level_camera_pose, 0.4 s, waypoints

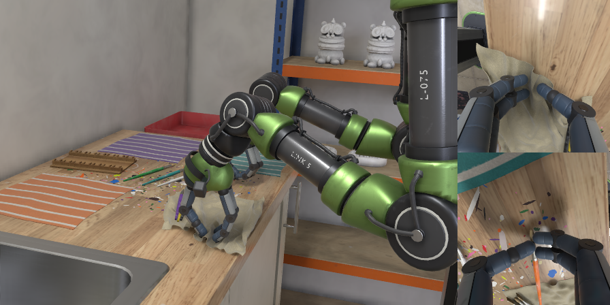R 43 408 1242, 1 100 -1, 84 -1 -54, 0, tips 0 -7 128, 12 7 131, -12 8 132. L -17 401 902, 5 100 7, -97 3 25, 11, tips 0 13 144, 12 -17 146, -12 -13 146. Base. Camera 1330, 1 27 96, 100 -5 0
R511602561501600499584499446000t500500500i500500500m500500500 L496600476505600507403503525011t500500500i500500500m500500500 B500500500

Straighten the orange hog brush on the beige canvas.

Rt500505497i500494496m500494497 L490589477503600504404502527030t500511502i500494501m500490501
